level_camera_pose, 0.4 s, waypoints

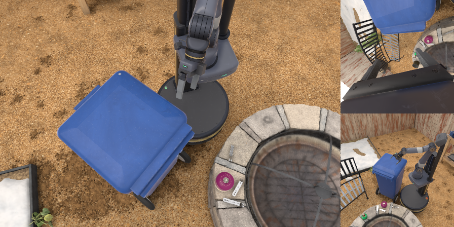R 38 771 431, -19 82 -54, 50 56 66, 100. Camera 1555, -3 91 40, 100 3 0
R510693358481582446550556566100

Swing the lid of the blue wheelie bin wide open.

R493697359487583446578542547093
